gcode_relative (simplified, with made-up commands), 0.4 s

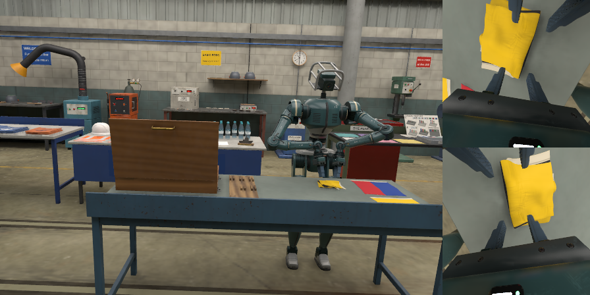R 315 -47 42, 31 15 -94, 95 0 31, 46. L 321 53 43, 32 -15 -94, -95 0 -33, 46. Base. Camera 2496 -734 663, -98 0 -20, -1 100 3

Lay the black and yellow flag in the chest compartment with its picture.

T1 G91 G1 X2.0 Y-1.2 Z6.2 A-0.1 B11.6 C0.4 S46.1
T2 G91 G1 X1.9 Y-0.8 Z7.1 A0.1 B11.3 C-0.3 S46.3
